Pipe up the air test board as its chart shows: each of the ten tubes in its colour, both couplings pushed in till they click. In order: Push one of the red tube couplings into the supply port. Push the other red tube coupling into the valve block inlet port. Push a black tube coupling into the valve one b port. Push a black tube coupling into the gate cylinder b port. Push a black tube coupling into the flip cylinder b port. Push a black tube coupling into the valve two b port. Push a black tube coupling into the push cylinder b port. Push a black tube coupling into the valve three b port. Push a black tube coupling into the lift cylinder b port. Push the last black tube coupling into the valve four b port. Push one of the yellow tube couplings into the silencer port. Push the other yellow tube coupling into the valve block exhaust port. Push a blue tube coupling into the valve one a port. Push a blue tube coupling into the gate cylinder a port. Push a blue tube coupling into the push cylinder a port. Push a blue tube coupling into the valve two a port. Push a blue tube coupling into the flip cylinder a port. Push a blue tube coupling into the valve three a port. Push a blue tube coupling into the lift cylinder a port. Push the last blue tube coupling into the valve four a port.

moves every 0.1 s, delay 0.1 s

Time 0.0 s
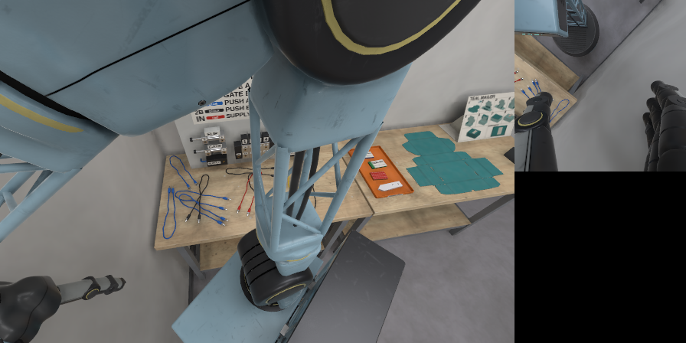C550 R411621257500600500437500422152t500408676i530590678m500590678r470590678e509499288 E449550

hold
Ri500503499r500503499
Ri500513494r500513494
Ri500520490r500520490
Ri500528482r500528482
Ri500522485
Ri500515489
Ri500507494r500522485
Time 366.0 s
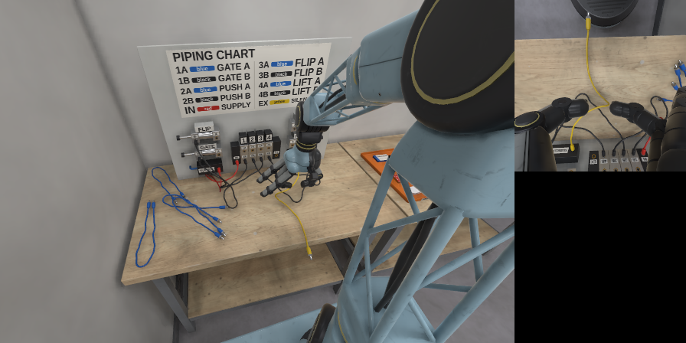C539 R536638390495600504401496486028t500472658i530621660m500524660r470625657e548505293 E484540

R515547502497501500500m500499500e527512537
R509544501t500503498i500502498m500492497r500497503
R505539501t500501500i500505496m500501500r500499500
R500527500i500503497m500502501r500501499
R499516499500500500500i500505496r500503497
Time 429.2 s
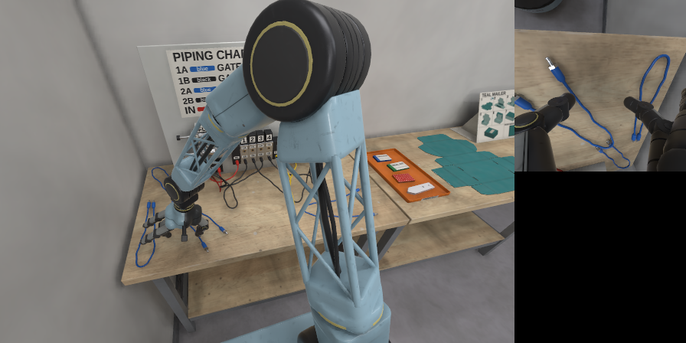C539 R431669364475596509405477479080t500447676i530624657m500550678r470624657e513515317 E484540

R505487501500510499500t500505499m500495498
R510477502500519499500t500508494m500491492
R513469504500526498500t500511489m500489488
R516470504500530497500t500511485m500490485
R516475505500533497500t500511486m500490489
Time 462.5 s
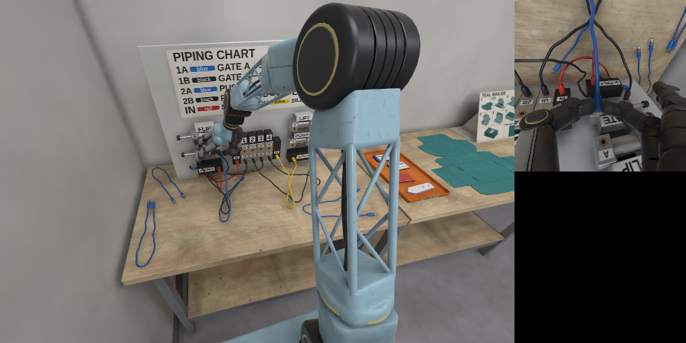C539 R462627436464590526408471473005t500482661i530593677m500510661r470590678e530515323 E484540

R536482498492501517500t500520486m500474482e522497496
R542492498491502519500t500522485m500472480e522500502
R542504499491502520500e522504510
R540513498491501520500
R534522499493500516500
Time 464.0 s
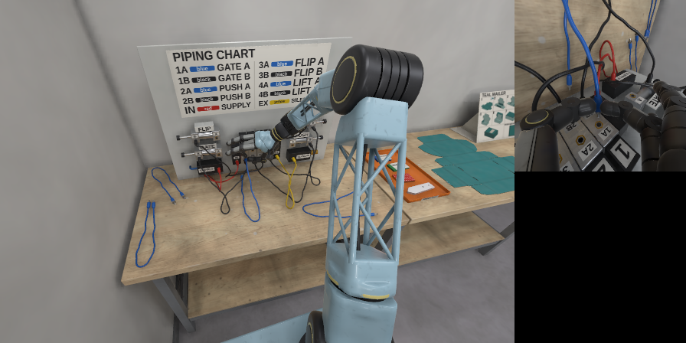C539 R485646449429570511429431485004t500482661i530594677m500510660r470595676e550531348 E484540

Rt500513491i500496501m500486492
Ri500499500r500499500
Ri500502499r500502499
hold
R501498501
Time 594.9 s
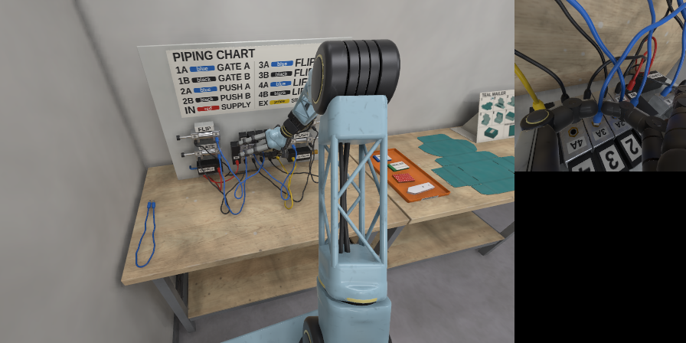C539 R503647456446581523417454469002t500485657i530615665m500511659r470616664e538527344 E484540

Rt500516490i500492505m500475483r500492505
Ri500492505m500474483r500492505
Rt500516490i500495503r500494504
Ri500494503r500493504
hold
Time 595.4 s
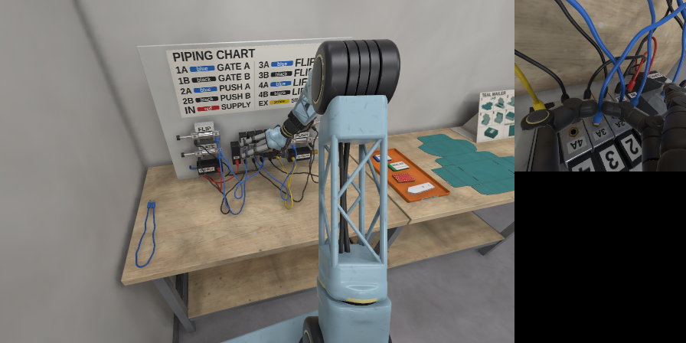C539 R503647456446581523417454469002t500485657i530605672m500511659r470605672e538527344 E484540

R500499501i500495502r500497501
R499498502i500495502r500498501
R499497503i500495502m500474482r500497501
R499498505
R499498506
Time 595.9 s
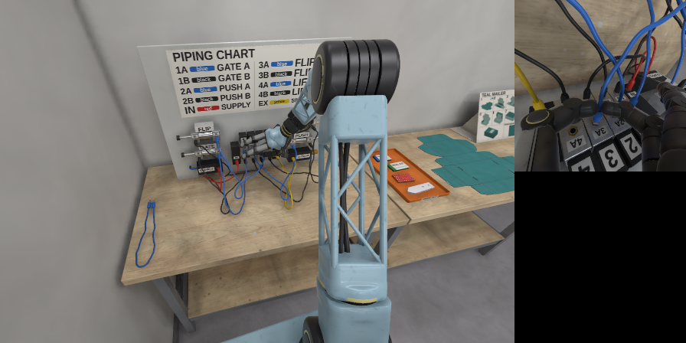C539 R503647456446581523417454469002t500485657i530597675m500511659r470599675e537528344 E484540

R498498507i500498501r500497501
R498499508
R497499509
R498499508
R498499507
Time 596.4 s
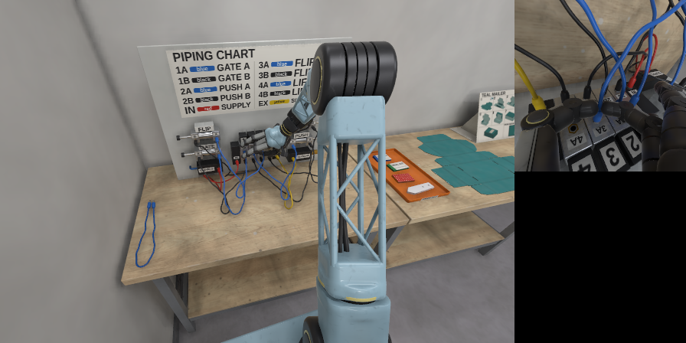C539 R503647458446581522417454469002t500485657i530595676m500511659r470595676e537528345 E484540

R498499508
hold
hold
R498498506t500514491i500503499m500477485r500502499
R498498505t500509495i500514493m500486492r500514493
R498498504t500499500i500521487m500501499r500517491
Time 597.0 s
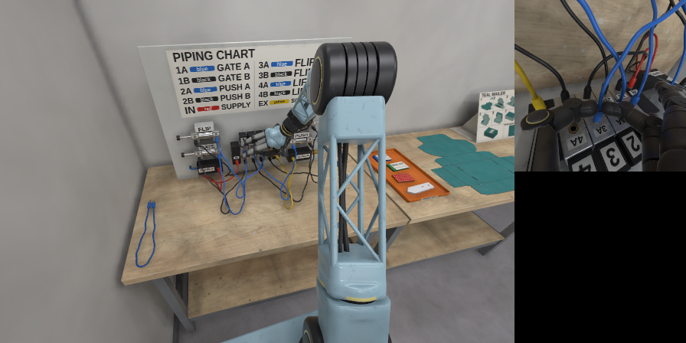C539 R503647458446581523417454469002t500485657i530599675m500511659r470598675e537528345 E484540

R499498502t500492501i500524484m500510501r500522487
R499498499t500487502i500517488m500514501r500516489
R500497495t500487502i500510492m500514501r500513489
R502493490t500493500i500505496m500506500
R503487488t500499499m500501500
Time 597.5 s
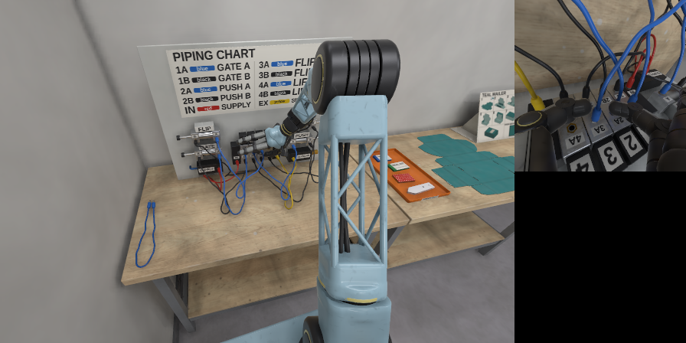C539 R503645455446581523417454469029t500473659i530623658m500525660r470622659e538527342 E484540

R503478485
R504468484
R504458483m500499500
R502454482t500499500m500501500e496482469
R498458477499499499500t500495500m500505500
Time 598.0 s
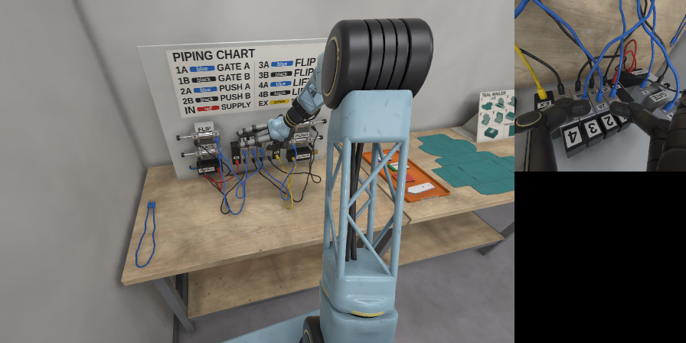C539 R505627447446581523417454469027t500474658i530625657m500524660r470624657e537518328 E484540

R494465470499500498500t500492500m500508500
R488475463500500496500t500489502m500511502
R481483457500500495500t500488507m500512507
R475489455499501494500t500491508m500510508
R472492455499501493500m500506506
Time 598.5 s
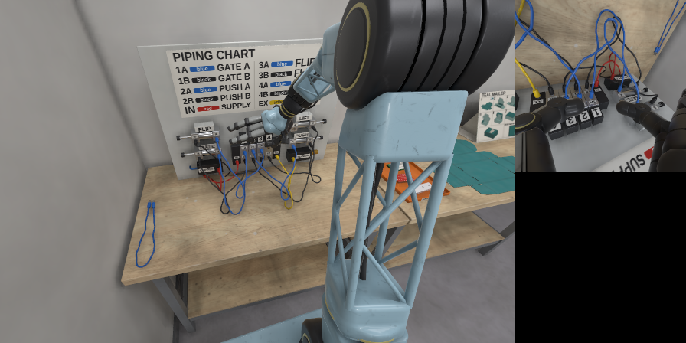C539 R497614426452585524414460470055t500461663i530625657m500539666r470624657e535508304 E484540

R470492456500500493500m500502503
R468491456500500492500
R467491456499501492500
R467492457499502492500
R467492457499501492500t500500499
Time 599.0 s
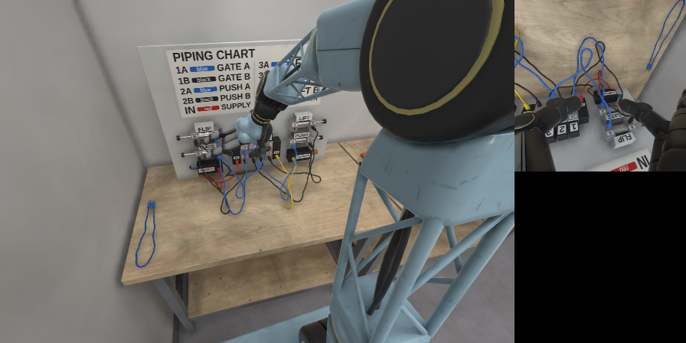C539 R480610402465590525408473472059t500458667i530625657m500541669r470624656e535504282 E484540

R467492457499501492500t500499500
R467492457499501493500
R467492457499501493500
R468491457499502492500
R468492457499502492500
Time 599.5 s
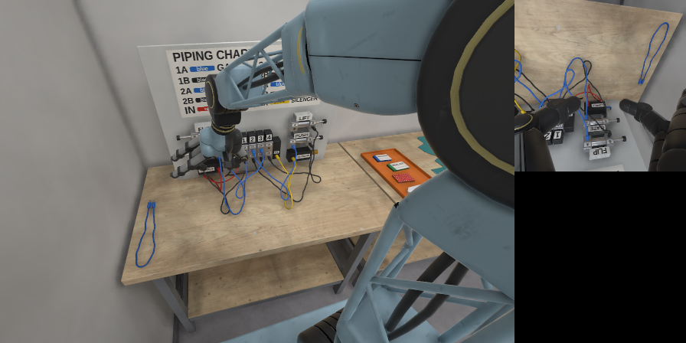C539 R462606378480595525404486474060t500458667i530625657m500541669r470624656e537503270 E484540

R467492456499502493500
R468492457498501493500
R472493461498501494500
R476495468499501495500
R483496477499501496500
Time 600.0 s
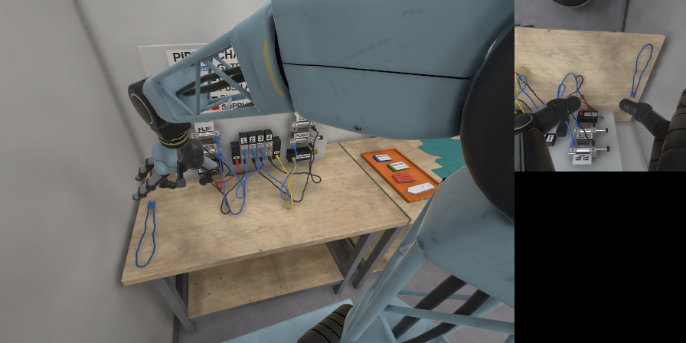C539 R447602356492597525403498477060t500458667i530625657m500541669r470624656e537503267 E484540

R490498486
R496500494499500499500
R499500498
hold
hold
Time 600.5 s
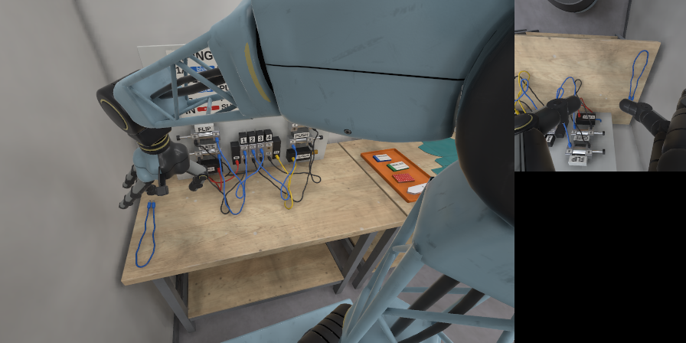C539 R444601352495597524402500478060t500458667i530625657m500541669r470624656e536503267 E484540

R500500501495500499500t500502497m500498497
R499501502490499498500t500505492m500494492
R497504503484496496500t500508492m500491492
R495509501480493495500t500510494m500490494
R489518500481485494500m500490498
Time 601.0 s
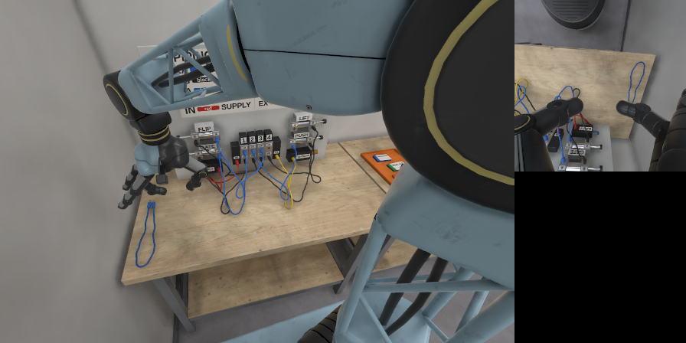C539 R443603352499600503404500472044t500465659i530625657m500532661r470624656e529504279 E484540

R483526498484478494500t500505499m500494499
R478534495490470496500t500503500m500495500
R475541493495465499500t500504501m500497500
R474543492498463501500t500505501
R473543493499462501500t500505499i500499501m500496498r500500501
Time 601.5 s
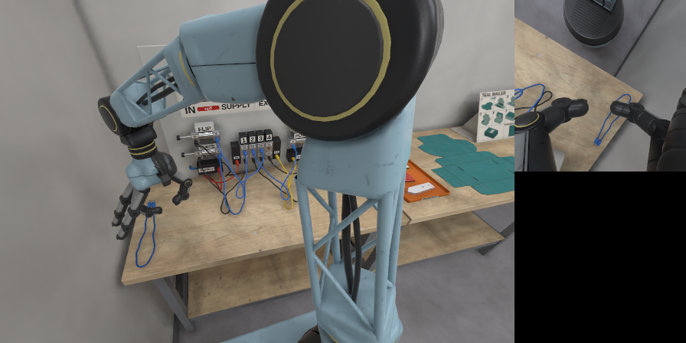C539 R431622349510599489435498424029t500472658i530625657m500524660r470624656e514509299 E484540

R473543493499462501500t500501500i500499500m500499500
R473543492499462502500m500498499
R472540491500464504500t500503498i500498502m500493497r500496503
R470537491500467507500t500501500i500505496m500501500r500499500
R466533491499471512500i500505496m500502501r500501499
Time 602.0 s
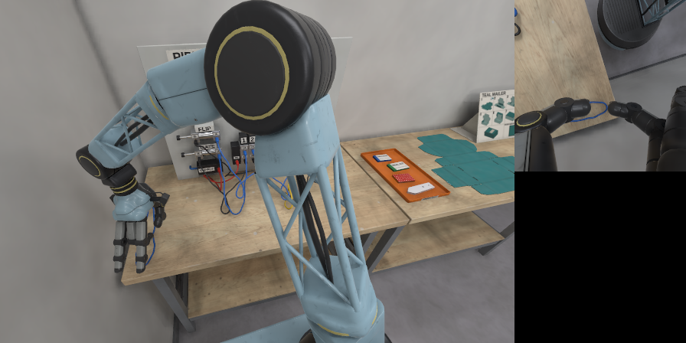C539 R416645345511599495499495400020t500475657i530621660m500519658r470622659e501517313 E484540

R464531491498475515500t500499501
R467530492497480516500
R471531493496485515500
R479530496497490511500
R488528498498494508500
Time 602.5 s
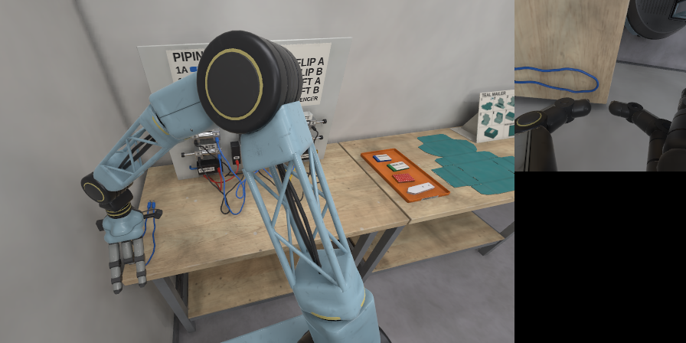C539 R399662340490599490536494407025t500474658i530625657m500523660r470625657e496525326 E484540

R495521498
R500514500
R501506501
hold
hold
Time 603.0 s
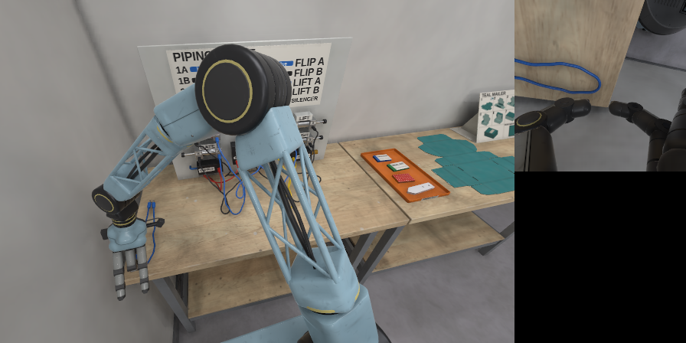C539 R397669340487598489538495408025t500474658i530625657m500523660r470625657e494528330 E484540

hold
R502505501502502497500t500503500m500499500
R504510502503503494500m500498499
R503517500505504491500t500506498i500497503m500492497r500496504
R503521501506505490500t500501500i500500499m500498500r500499500
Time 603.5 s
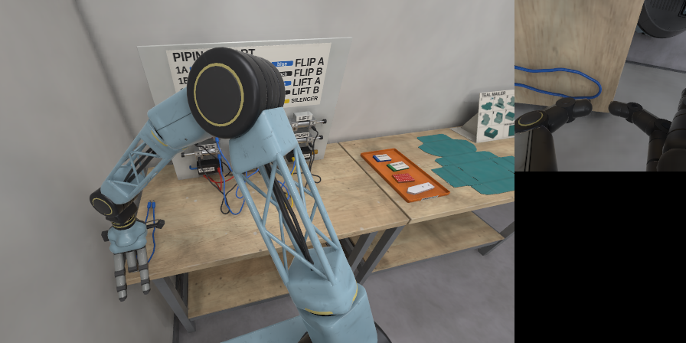C539 R398674341494600493534496406020t500477657i530624657m500521659r470624657e489530328 E484540

R499521499504504493500t500503499i500499501m500495499r500498502
R496518497502502497500t500499501i500502498m500502502r500502498
R496513498
R496507497
R498505498i500502498r500503497e493502497
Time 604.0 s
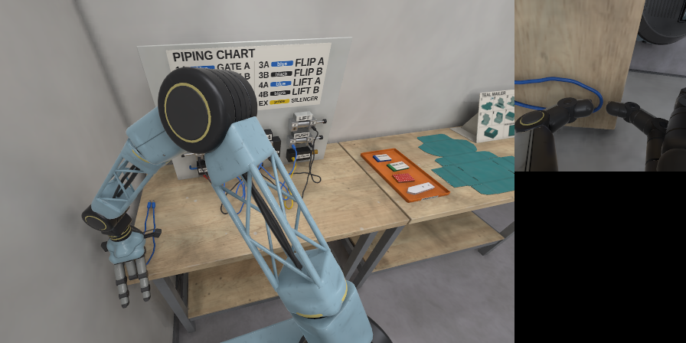C539 R397682340500600497530497405018t500478658i530622659m500520660r470622660e480534327 E484540

R499505499t500502500i500502498m500498500r500503497
Rt500505500m500495500
R500501500
Rt500505500i500503497m500495500
R500501500t500504500m500495500
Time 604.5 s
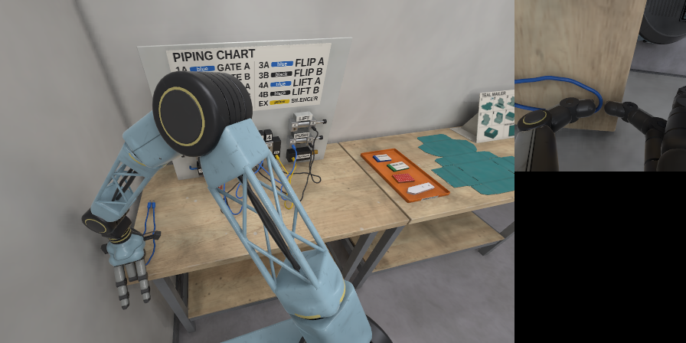C539 R397684340500600497530497405010t500482658i530621660m500515660r470621660e479535326 E484540

Rm500495500
Rt500504500m500495500
Rt500504500m500495500
Rt500504500m500495500
Rt500504500m500495500
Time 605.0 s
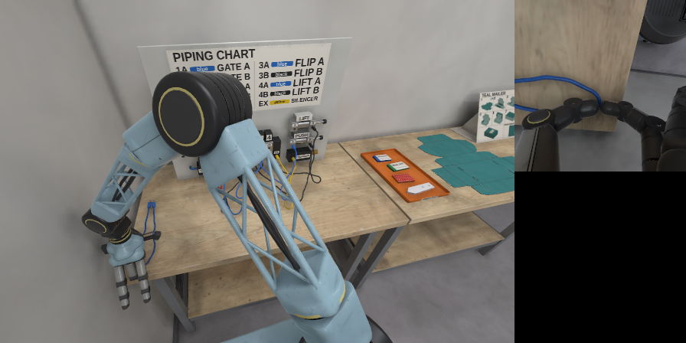C539 R397684340500600497530497405000t500486658i530621660m500509661r470621661e479535326 E484540

Rt500505500m500494500
Rt500501499m500498499
Rt500507495i500502498m500488492r500502498
R500499500500500499500t500514490i500498501m500478484r500499501
R500491500t500519487i500495504m500471478r500495504
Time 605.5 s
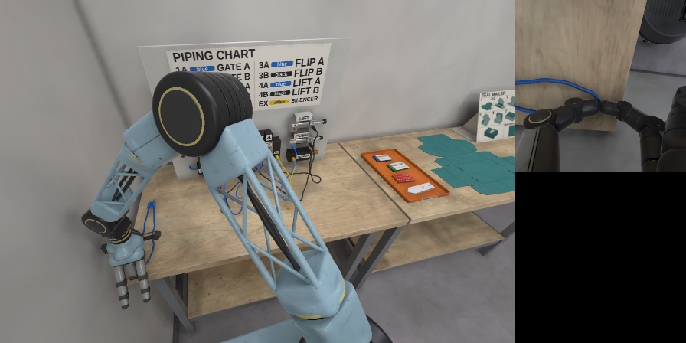C539 R397684340501600497530497405000t500487659i530619662m500508661r470620662e479535326 E484540

R500483500i500493505m500472479r500493506
R501472500i500495504r500492506
R501463500i500497502r500493505
R500460500i500499500m500472479r500495503
R500462500
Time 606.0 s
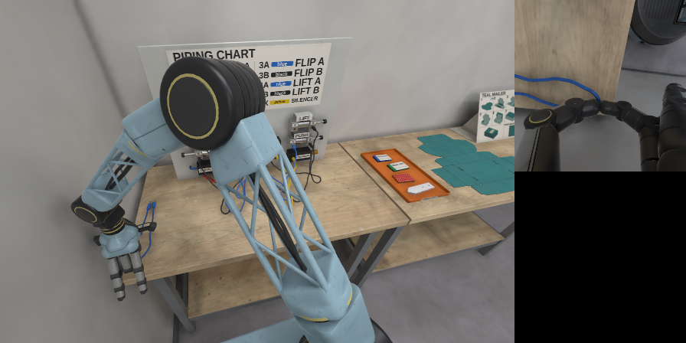C539 R397668340501600497530497405000t500487659i530607671m500508661r470607671e486528322 E484540

R500472501i500501499r500501499
R500483500
R500492500
hold
hold
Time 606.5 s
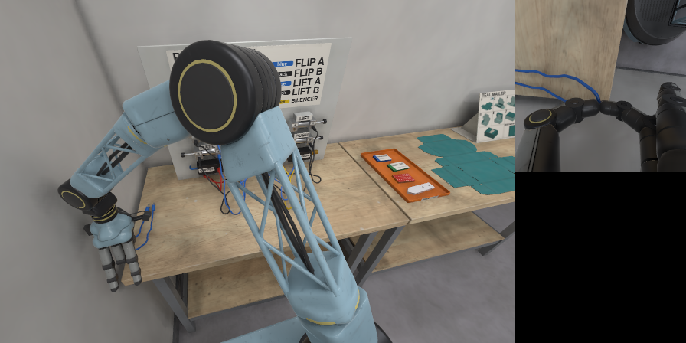C539 R397659340501600497530497405000t500487659i530603673m500508661r470603673e489525320 E484540

hold
hold
R501495502
R502489504
R504480508
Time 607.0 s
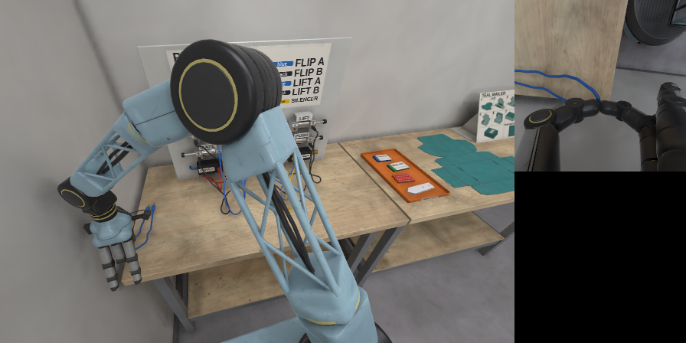C539 R397657341501600497530497405000t500487659i530603673m500508661r470603673e491524319 E484540

R506472511
R507463515
R509456517
R509454519
R510455520
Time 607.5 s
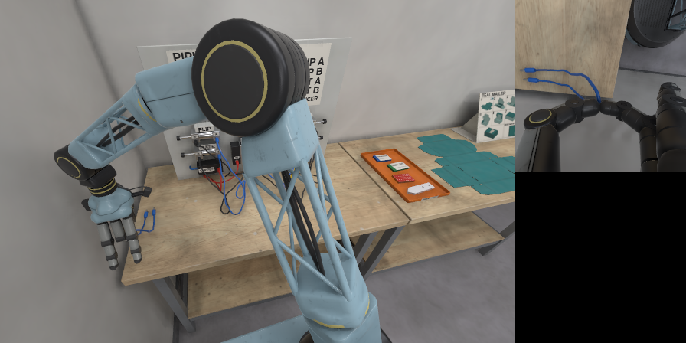C539 R401636349500600497530497405000t500487659i530603673m500508661r470603673e500519316 E484540

R510456522
R511456522
R512456523
R512457524
R511458523
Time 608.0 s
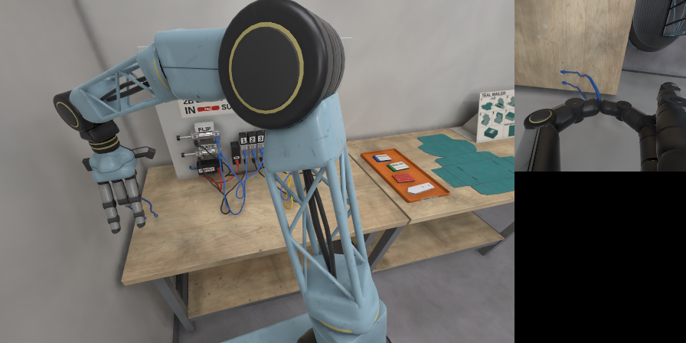C539 R407612361500600497530497405000t500488659i530603673m500508661r470603673e507515313 E484540

R509457520e504498495
R507455514
R505454509i500505497r500505497
R503458505
R501465502
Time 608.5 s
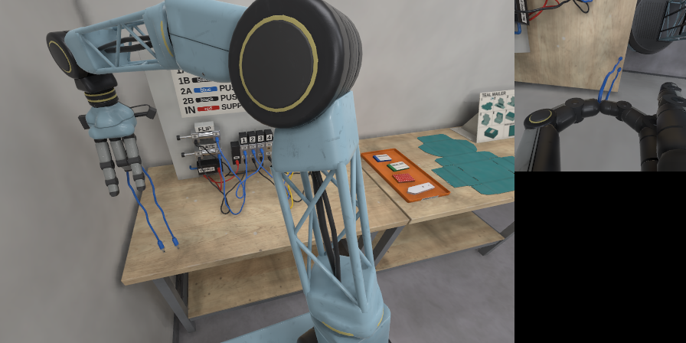C539 R411588368500600497530497405000t500488659i530605672m500508661r470605672e510514311 E484540

R499476500
R499485500
R500493500
hold
hold
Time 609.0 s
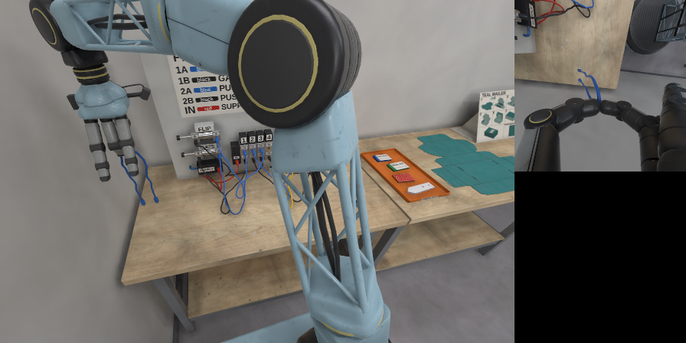C539 R411580368501600497530497405000t500488659i530608670m500508661r470608670e509514311 E484540

hold
hold
hold
hold
hold
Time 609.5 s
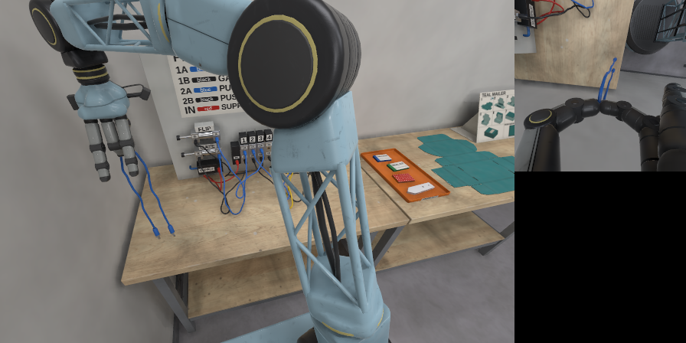C539 R411580368501600497530497405000t500488659i530608670m500508661r470608670e509514311 E484540

hold
hold
hold
hold
hold
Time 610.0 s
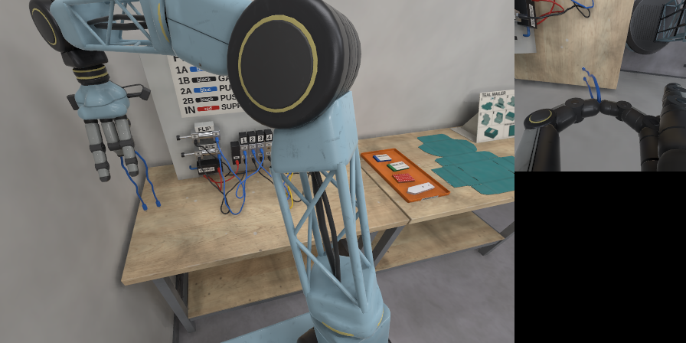C539 R411580368501600497530497405000t500488659i530608670m500508661r470608670e509514311 E484540

hold
hold
hold
hold
hold
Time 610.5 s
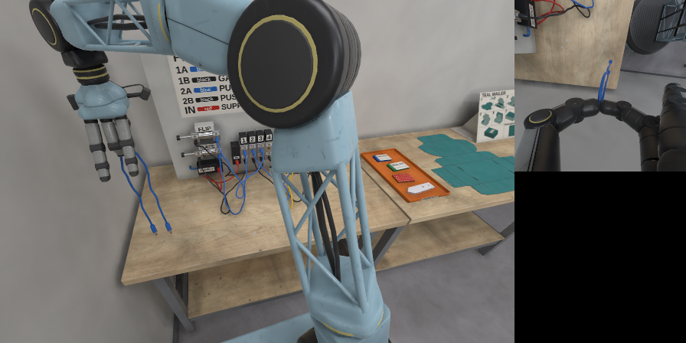C539 R411580368501600497530497405000t500488659i530608670m500508661r470608670e509514311 E484540

hold
hold
hold
hold
hold
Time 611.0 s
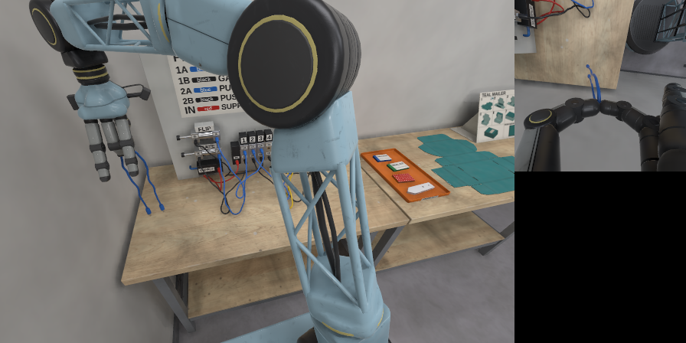C539 R411580368501600497530497405000t500488659i530608670m500508661r470608670e509514311 E484540

hold
hold
hold
hold
hold
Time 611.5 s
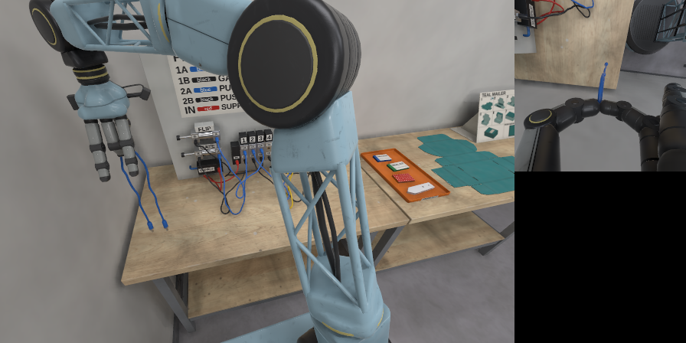C539 R411580368501600497530497405000t500488659i530608670m500508661r470608670e509514311 E484540

hold
hold
hold
hold
hold
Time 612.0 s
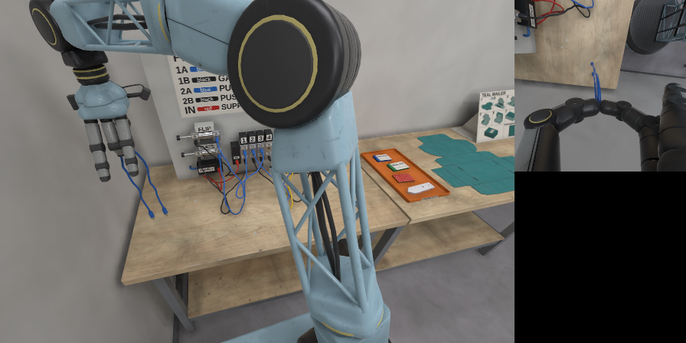C539 R411580368501600497530497405000t500488659i530608670m500508661r470608670e509514311 E484540

hold
hold
hold
hold
hold
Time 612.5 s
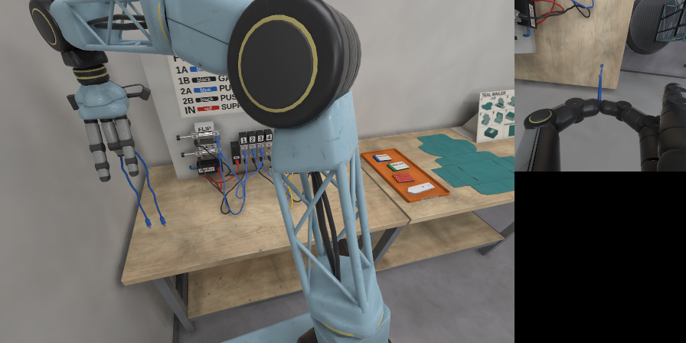C539 R411580368501600497530497405000t500488659i530608670m500508661r470608670e509514311 E484540

hold
hold
hold
hold
hold
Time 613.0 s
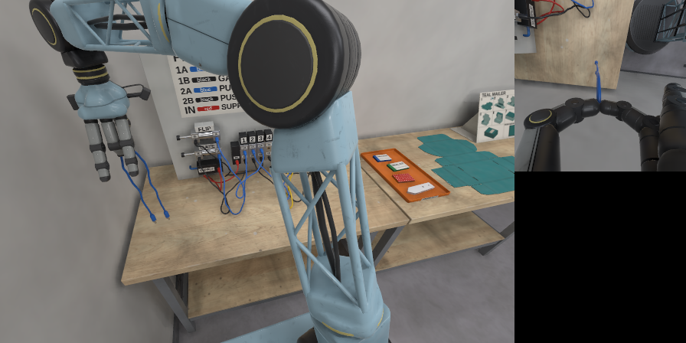C539 R411580368501600497530497405000t500488659i530608670m500508661r470608670e509514311 E484540

R504499500500502500500
R507499501500503500500
R513498502500504500500
R518498502500506500500
R524497503500509500500
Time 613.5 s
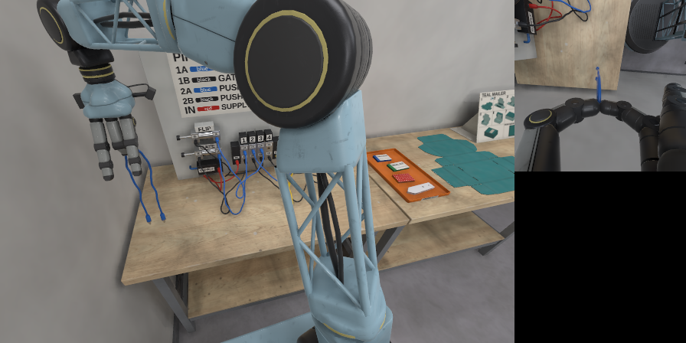C539 R416580369501600497524497403000t500488659i530608670m500508661r470608670e513512308 E484540

R530496504500511500500
R536496505500513500500
R542495505500515499500
R547494506500517499500
R551494507500518500500
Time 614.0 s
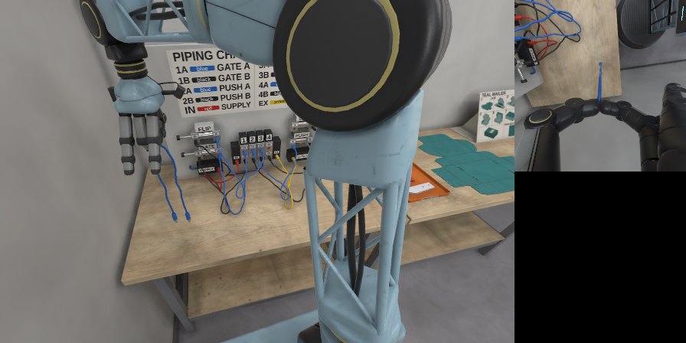C539 R436577372500600497497497400000t500487659i530608670m500508661r470608670e523507297 E484540

R553494508499518500500
R554495508499517499500
R554496509500516499500
R554496509500515499500
R554497509499513499500
